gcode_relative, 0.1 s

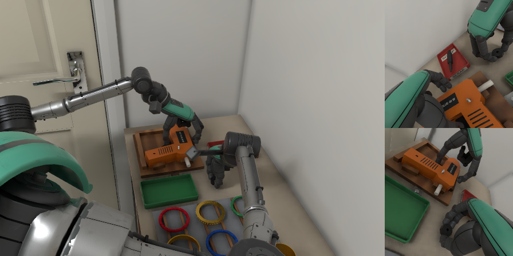R 537 -238 15, -2 0 -100, 73 68 -1, 18, tips 15 30 124, 24 64 125, 6 63 125, -10 40 59, -21 40 54. L 603 -87 42, -2 -2 -100, -71 70 0, 70, tips 15 -2 124, 24 -88 125, 7 -87 125, -10 -40 65, -21 -38 58. Base. Camera -71 -519 659, 70 41 -58, 53 -85 3

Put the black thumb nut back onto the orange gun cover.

T1 G91 G1 X0.1 Y-0.1 Z2.7 A0.0 B0.0 C0.0 S3.7
T1 M100 (thumb) -0.9 -2.4 0.2
T1 M100 (index) 0.7 1.2 -0.8
T1 M100 (middle) 0.2 1.1 0.1
T1 M100 (little) 0.0 1.3 -1.2
T2 G91 G1 X0.0 Y-0.1 Z4.1 A0.0 B0.0 C0.0 S67.8
T2 M100 (thumb) 0.0 -2.2 -0.1
T2 M100 (little) -0.9 -1.5 1.6
